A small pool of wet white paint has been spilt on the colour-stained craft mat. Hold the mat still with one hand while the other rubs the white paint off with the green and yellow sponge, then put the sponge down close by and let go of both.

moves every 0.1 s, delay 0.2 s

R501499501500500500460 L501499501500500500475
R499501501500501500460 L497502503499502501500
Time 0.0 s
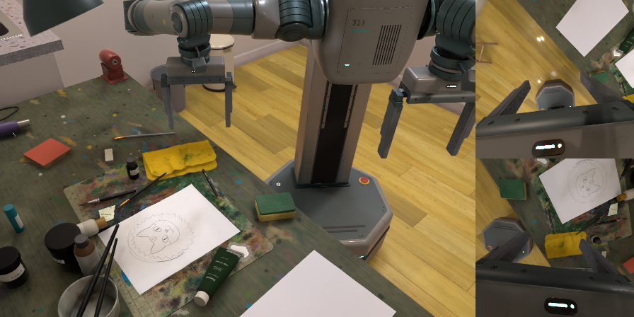C540 R476643453500600500400500494128e435599524 L588622401500600500400500494128e657567450

R495506500499504500460 L490508505496506503500
R487514498498508501460 L478518510492513506500
R478523495497512501460 L465529514488520510500
R471532493496515501460 L454537518485527512500
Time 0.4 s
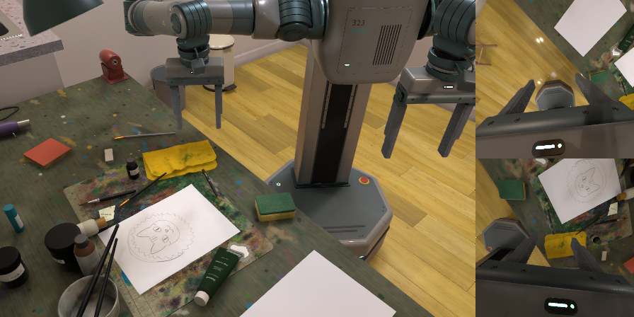C540 R475645453500600499400500497054e435600525 L585624402498600497400498499103e658568449

R466538492495517501460 L448542520482531515500e517526491
R464542493495518502485 L444543522481532516500
R465544493495518502500 L443543524481533516500
R468547494495518502500 L442543525481534516500
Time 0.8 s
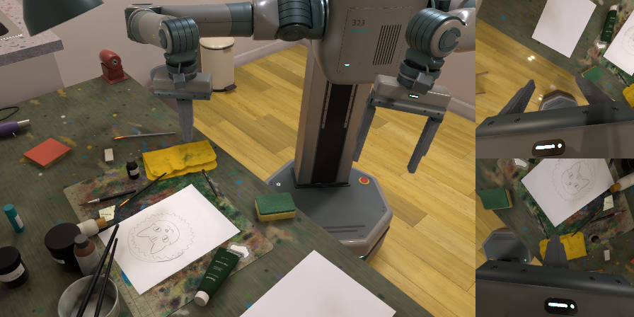C540 R466655451499600496401500514000e434608530 L570636406482597483405487529103e663574447

R471549494495518502500 L442542526481534516500
R475550494495518502500e498508514 L442542527481534517500
R479550496495518502500e499503512 L442542527481534517500
R485547497495518502500e500501508 L443542528481534517500
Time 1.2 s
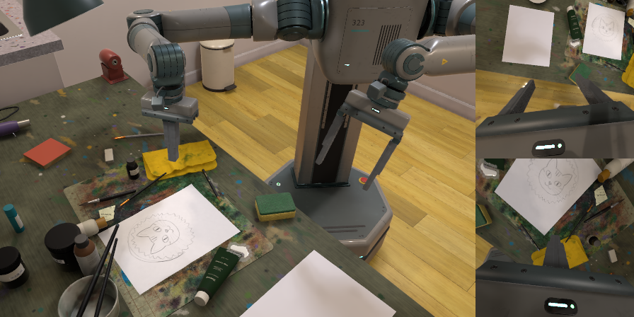C540 R456670448496600492405499532000e434613535 L553650414459588475424483563103e664587444

R490543498495518502500e499500506 L444543528480534516500
R495535499495516502500e500500502 L448546527480533516500e490560497
R498527500495514502500e500498502 L452549525481532516500e490560499
R500520501497510501500e500499500 L463547520483528514500
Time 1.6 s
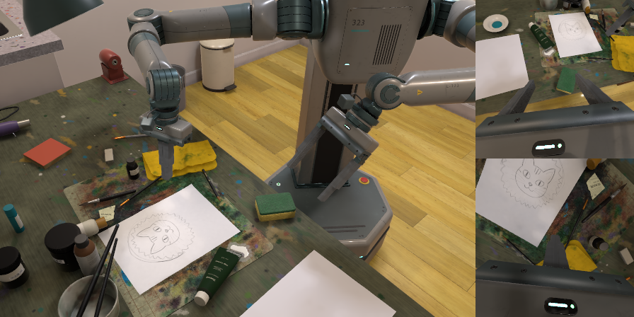C540 R452684447492599488413499550000e434614537 L535663422437574477454488588103e663604442

R500515501 L476540514486523512500
R500510501 L488529508491515508500
L496516504495508505500
L499507502
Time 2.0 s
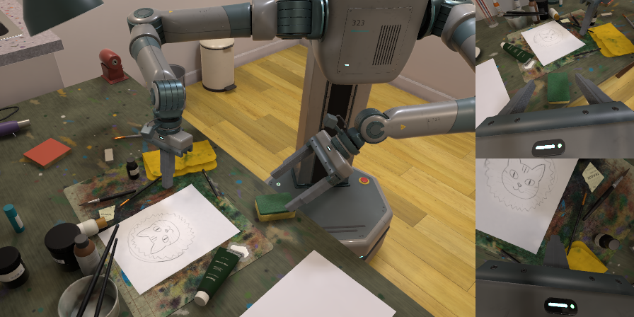C540 R452690447490599486418500557000e434613537 L525676427423562486480498598103e661618442

R501500501
hold
hold
hold
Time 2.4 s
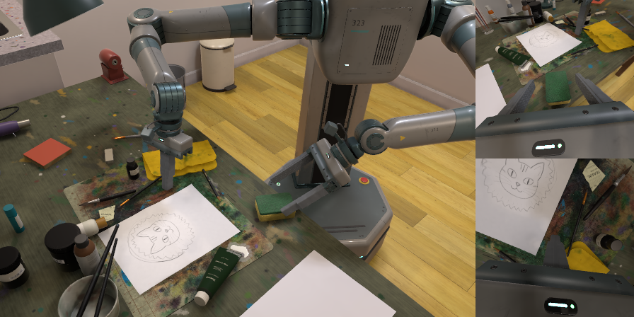C540 R452691447490599486418500557000e434613537 L525678427421560487483500599103e661620442

hold
R501498501
R502497501 L502498502
hold
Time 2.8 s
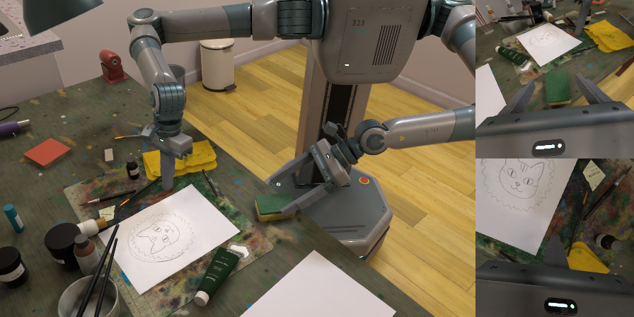C540 R452691447490599486418500557000e434613537 L525678427421560487483500599103e661620442

hold
L501498502
hold
hold
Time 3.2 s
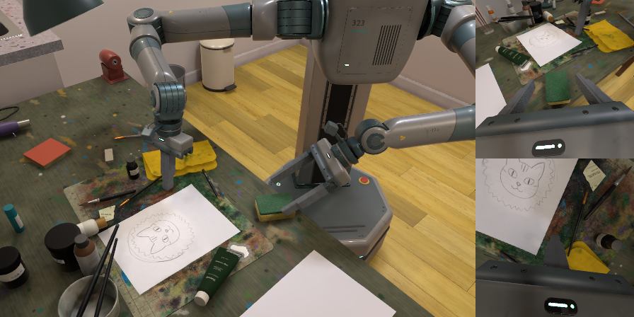C540 R452691447490599486418500557000e434613537 L525678427421560487483500599103e662620442

R501499501
R501502501
R501504501
R500506501
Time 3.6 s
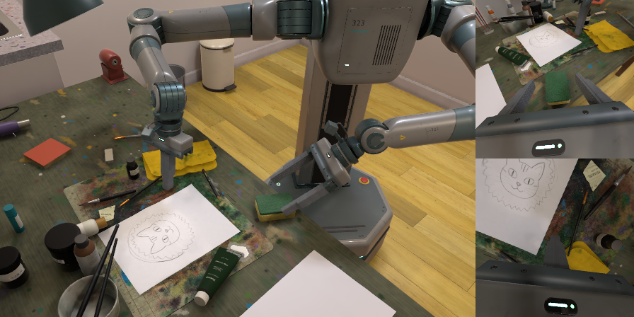C540 R452691447490599486418500557000e434613537 L525678427421560487483500599103e662620442

R500505501
hold
R500505501
hold
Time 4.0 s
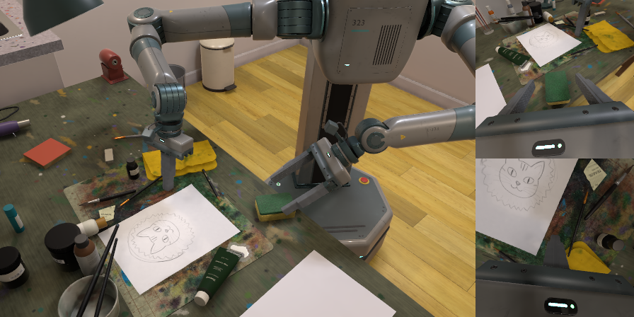C540 R452692447490599486418500557000e434613537 L525678427421560487483500599103e662620442

hold
L497505501
R500506501 L494511501
L492519501
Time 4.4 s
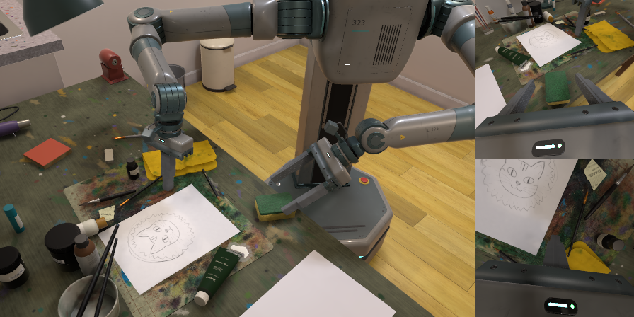C540 R452692447490599486418500557000e434613537 L525678427421560487483500599103e661620442

R500505501 L492524501
L494525501
R500504501 L497521501
L499514501
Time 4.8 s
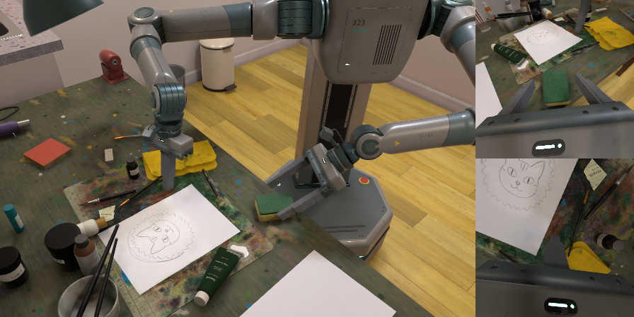C540 R452692447490599486418500557000e434613537 L523685427421560487483499599103e659625443

hold
hold
L501500501500500500460
L501500501500500500460
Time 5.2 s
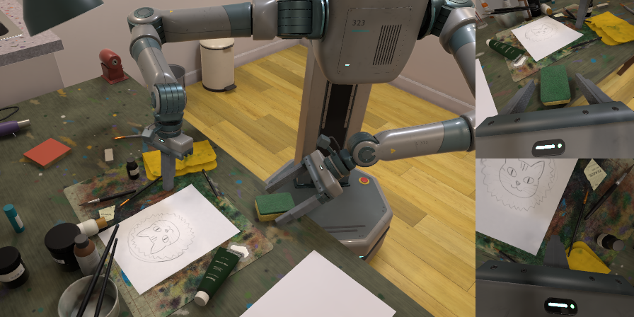C540 R452692447490599486418500557000e434613537 L522688427421560487483500599103e658628444

L501499501500500500462
hold
hold
hold
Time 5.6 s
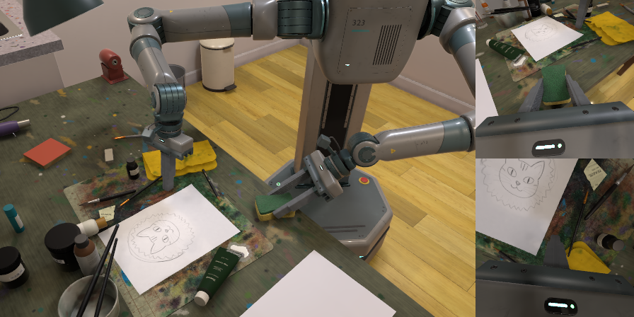C540 R452692447490599486418500557000e434613537 L522688428421560487483500599053e658628444

L500492500500499500500
L498483497500496500500
L490474485500490500500
L480471472500483500500
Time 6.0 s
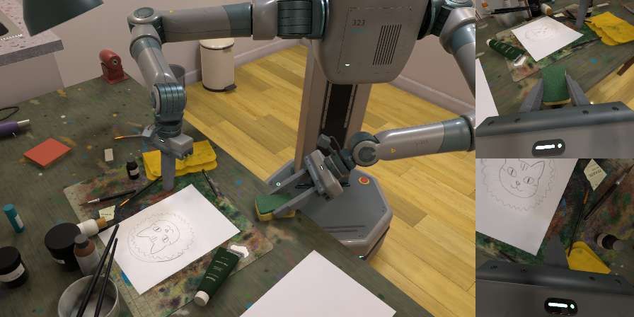C540 R452692447490599486418500557000e434613537 L522687427421560486482500598053e658628444

L470477457499477500500e460509505
R500505501 L465486447499473500500e447512508
L463494443499471500500
L464500444500470500500
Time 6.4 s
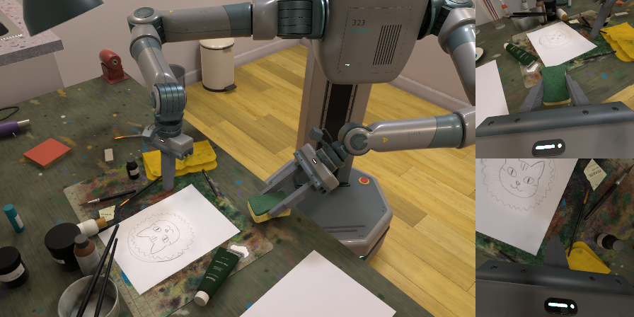C540 R452692447490599486418500557000e434613537 L515680417426560471464500593053e649629445

L472509453500470500500
L480516465499471500500
R500504501 L490520478499477500500
L496519488499484501500
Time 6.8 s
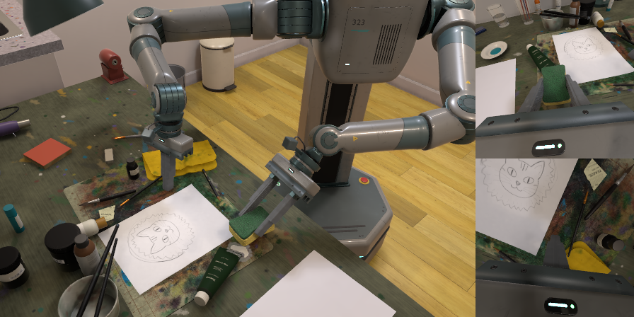C540 R452692447491599486418500557000e434613537 L505682401438561451437500578053e631635449

L499517494499490501500
L501514498
L500509500
L501506501
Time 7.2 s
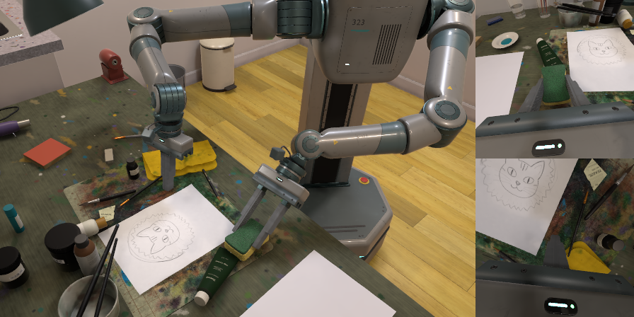C540 R452692447490599486418500557000e434613537 L504687398445560442427500568053e625640453

Le497498500
R500505501
hold
hold
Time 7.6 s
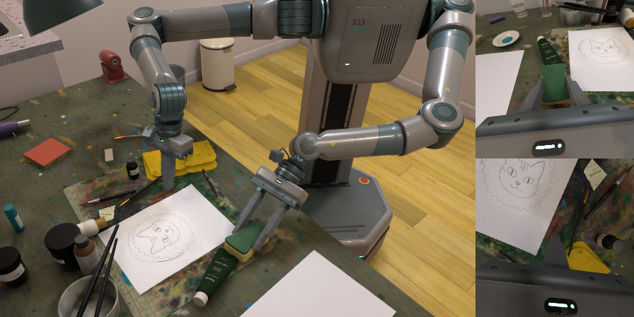C540 R452692447490599486418500557000e434613537 L504688398445559441426500568053e624641454

hold
L498502497
L495501494
L493501491
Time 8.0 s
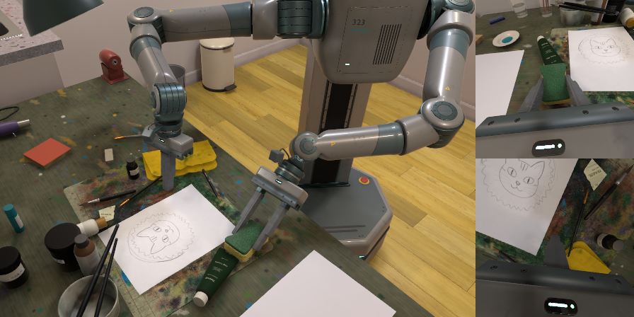C540 R452692447490599486418500557000e434613537 L504688398445559441426500568053e624640453

L493501491
L499501499
L507501508
L514501516
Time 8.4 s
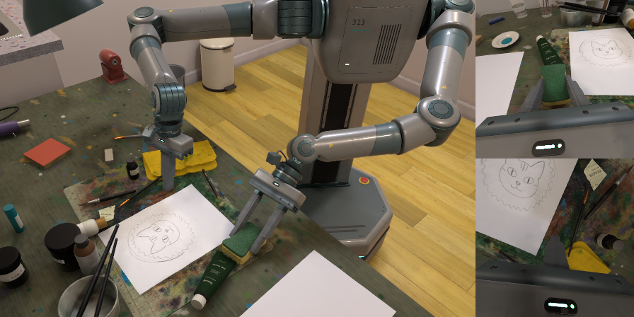C540 R452692447490599486418500557000e434613537 L502688396446560441426500568053e622639454

L516502518
L510502513
L501502504
L494501496
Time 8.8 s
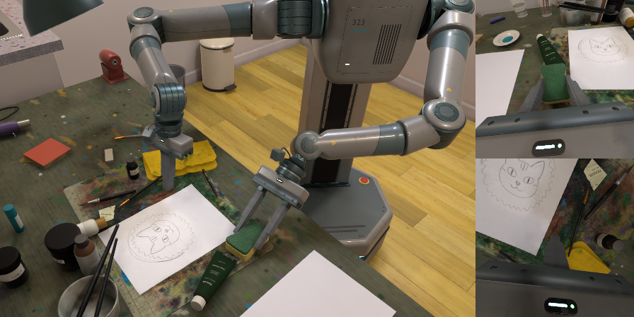C540 R452692447490599486418500557000e434613537 L506688400445559441426500568053e626641453

L491501494
L497501498
L504501504
L512502509
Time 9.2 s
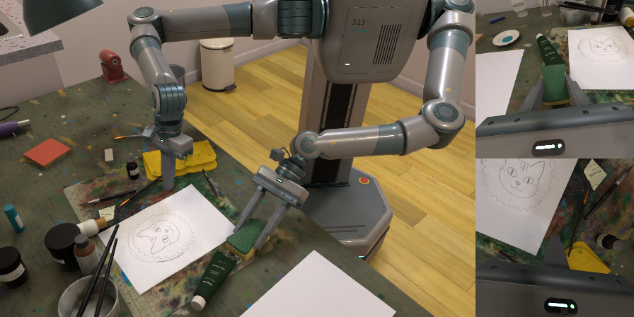C540 R452692447490599486418500557000e434613537 L504688399446560441426500568053e624641454

L515502511
L509502505e508499497
L501501496e498495499
L493501489
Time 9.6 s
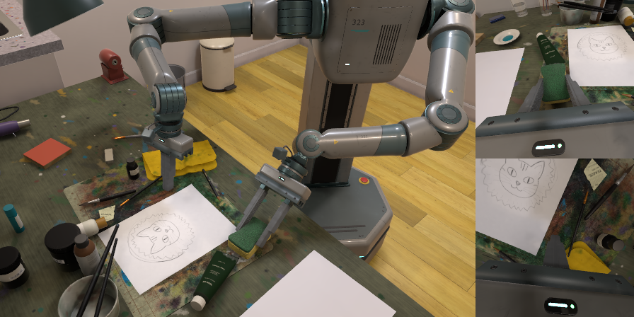C540 R452692447490599486418500557000e434613537 L507688401445559441426500568053e628642453

L491501487
L497501494
L505501504
L513501513
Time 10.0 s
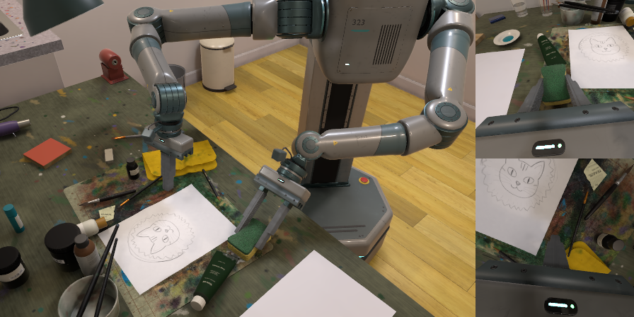C540 R452692447490599486418500557000e434613537 L505688399446560441426500568053e625640453

L516502517
L514502515
hold
hold
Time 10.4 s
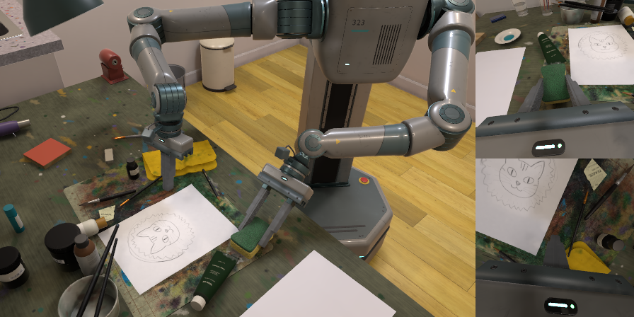C540 R452692447490599486418500557000e434613537 L509688402445559441426500568053e630642452

hold
hold
hold
hold
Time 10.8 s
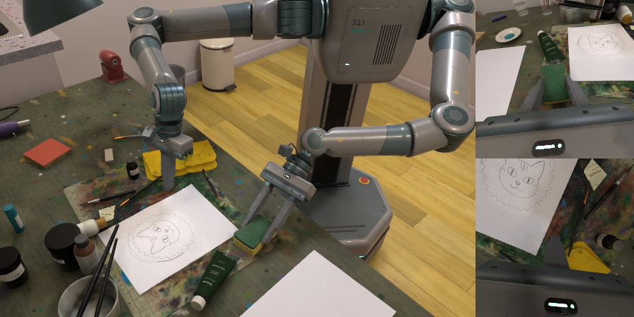C540 R452692447490599486418500557000e434613537 L510688403445559441426500568053e631642452

hold
hold
L495501495
L488501489
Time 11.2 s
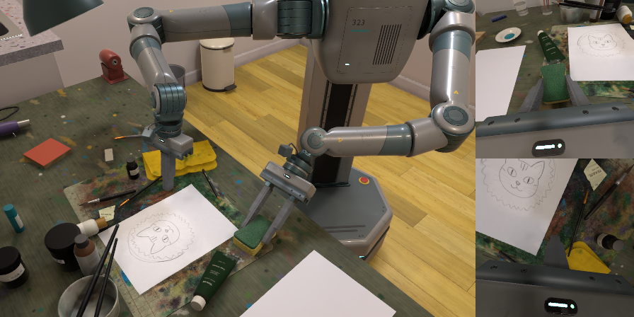C540 R452692447490599486418500557000e434613537 L510688403445559441426500568053e631642452

L483501485
L481501483
L482501484
L486501486
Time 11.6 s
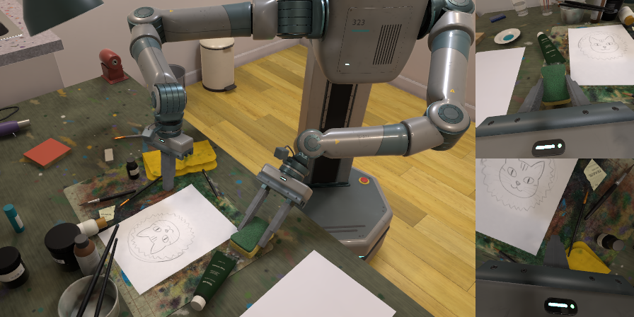C540 R452692447490599486418500557000e434613537 L506688400446560441426500568053e626641453

L490501490
hold
L502502502e501498499
L510502510
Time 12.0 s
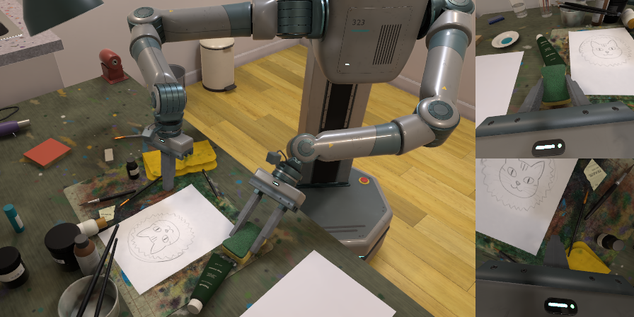C540 R452692447490599486418500557000e434613537 L502688396446560441426500568053e621640455

L516502516
L519502519
L516501516
hold
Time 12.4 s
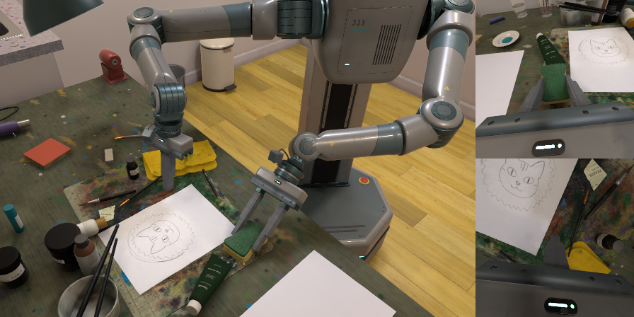C540 R452692447491599486418500557000e434613537 L505688399445559441426500568053e626641453

hold
hold
hold
hold
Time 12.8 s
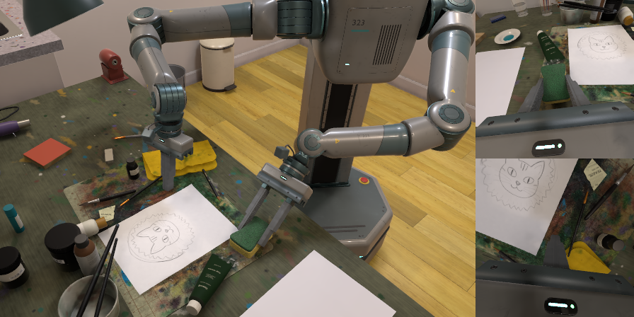C540 R452692447490599486418500557000e434613537 L507688401446559441426500568053e628642452

hold
hold
hold
hold
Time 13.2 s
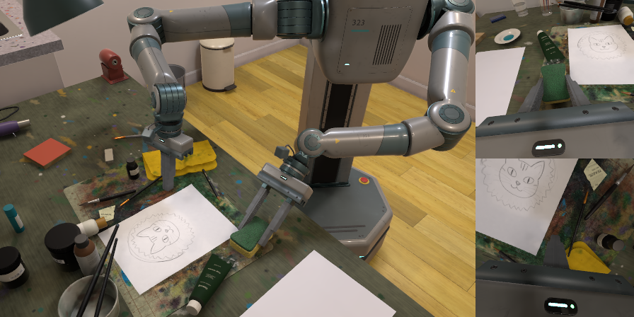C540 R452692447490599486418500557000e434613537 L507688402446559441426500568053e628642452

L499495498
L497489493
L492488480500501499500
L487491470500502499500
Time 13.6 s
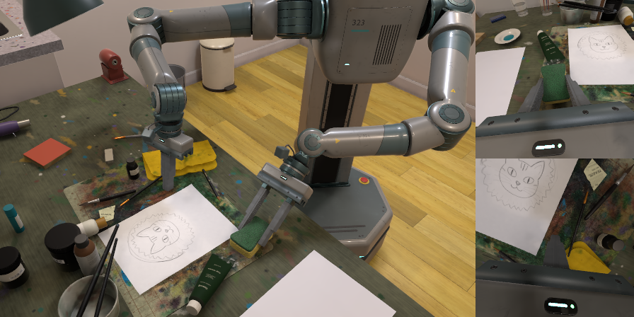C540 R452692447490599486418500557000e434613537 L507687401446560441426500567053e628641452

L488502473500502500500
L493511484
L500513497e498505503
L506508504500501500500
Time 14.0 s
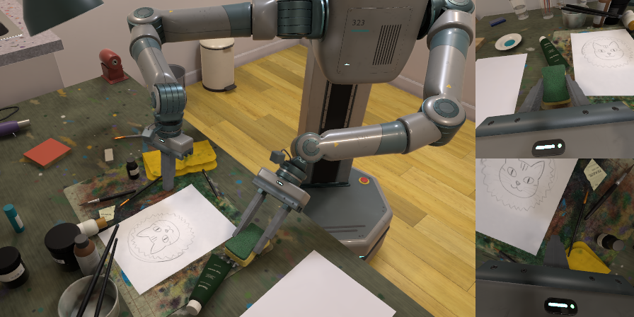C540 R452692447491599486418500557000e434613537 L504687393445560442427500569053e623638453

L507498509500502500500
L506492512500504499500
L499492517500508500500
L493495520500511500500
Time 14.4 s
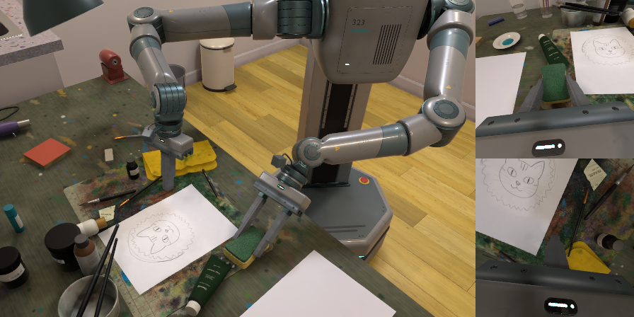C540 R452692447490599486418500557000e434613537 L505687395444560443429500570053e626639452

L491503517500510500500
L494508511
L499509507
L503506505
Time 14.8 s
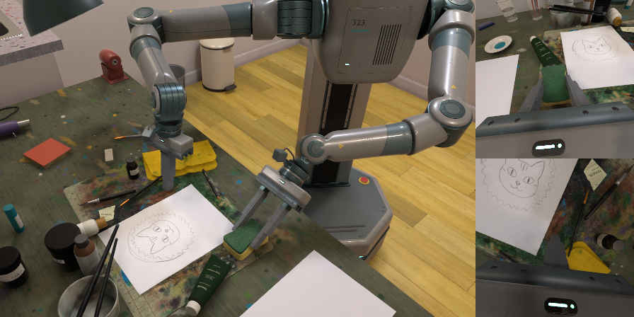C540 R452692447490599486418500557000e434613537 L503687400439560448436500577053e627638452

L504504505
hold
hold
hold
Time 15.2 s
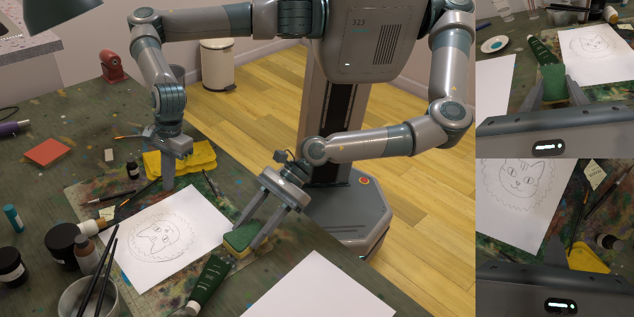C540 R452692447490599486418500557000e434613537 L503688401438559449437500577053e628639452

hold
L501494502501501499500
L502485504501503499500
L510475514501508500500e519479488
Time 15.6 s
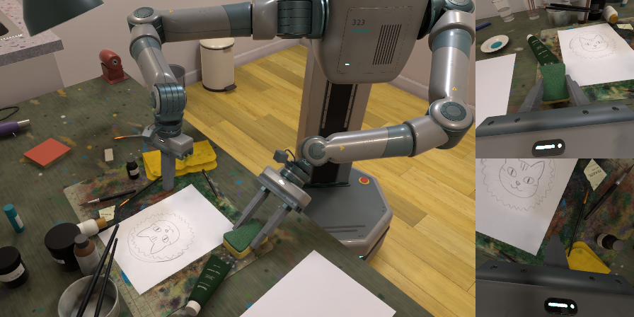C540 R452692447490599486418500557000e434613537 L504688401438559449437500578053e629639452

L519469527501514500500
R500504501 L530475540500519500500
L537485551500522500500
L541496556500523500500
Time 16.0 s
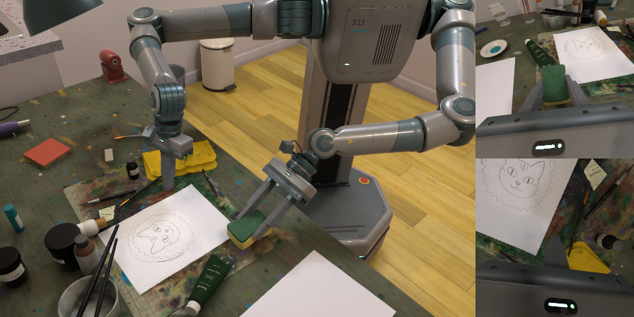C540 R452692447491599486418500557000e434613537 L508681407433560457446500584053e637633447

R500505501 L540504556501524500500e556487491
L532514546501524500500e543483493
L522523534501523500500
L513525520501518500500
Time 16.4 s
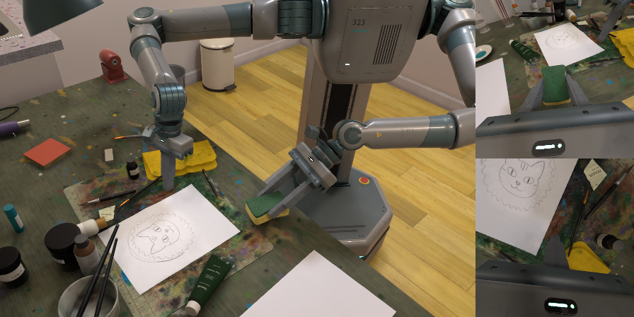C540 R452692447490599486418500557000e434613537 L519681423424560474467500594053e655630444

L506522510
L503514504500506500500
L502508502
L501503501
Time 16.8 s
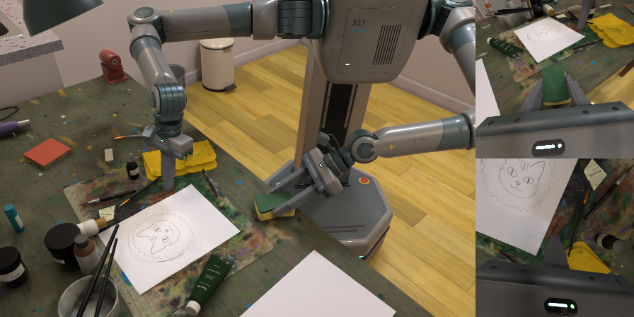C540 R452692447490599486418500557000e434613537 L522688427421560486482500598053e658627444

hold
hold
hold
R500501501 L501501501500499500540
